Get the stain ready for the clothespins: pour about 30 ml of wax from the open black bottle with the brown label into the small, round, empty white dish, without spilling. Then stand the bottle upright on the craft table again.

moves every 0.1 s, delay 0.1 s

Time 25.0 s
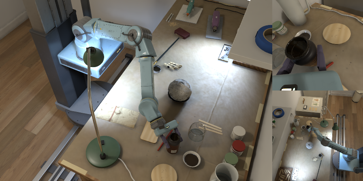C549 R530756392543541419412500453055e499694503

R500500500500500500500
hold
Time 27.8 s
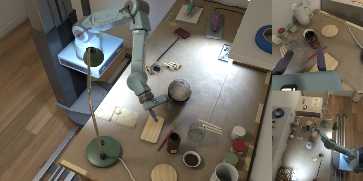C549 R518736413543541419412500453071e496668521

hold
hold
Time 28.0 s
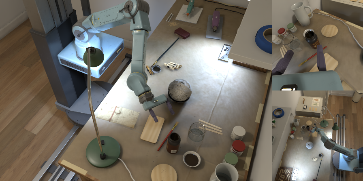C549 R518736413543541419412500453071e496668521

hold
hold
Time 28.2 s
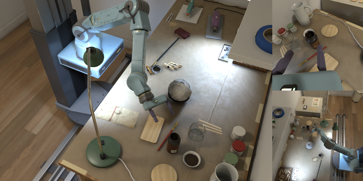C549 R518736413543541419412500453071e496668521

hold
hold
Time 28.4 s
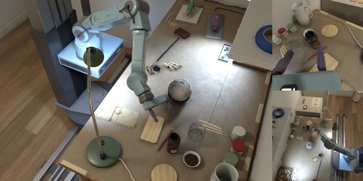C549 R518736413543541419412500453071e496668521

hold
hold
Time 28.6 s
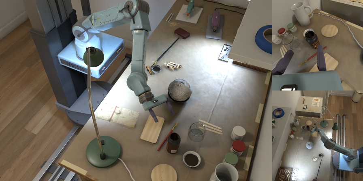C549 R518736413543541419412500453071e496668521

hold
hold
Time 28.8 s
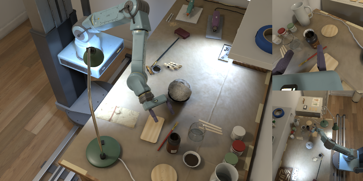C549 R518736413543541419412500453071e496668521

hold
hold
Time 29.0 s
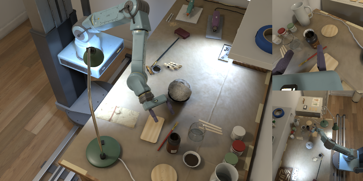C549 R518736413543541419412500453071e496668521

hold
hold
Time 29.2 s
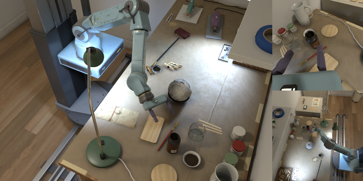C549 R518736413543541419412500453071e496668521

hold
hold
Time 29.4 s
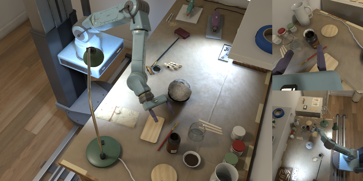C549 R518736413543541419412500453071e496668521

done
